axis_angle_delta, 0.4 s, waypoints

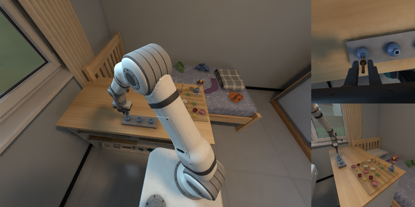R 364 442 118, 1 0 -100, -3 -100 0, 18. Base. Camera -3 163 757, 60 11 -79, 17 -98 0

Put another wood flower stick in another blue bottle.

position: 0.0 0.0 1.3
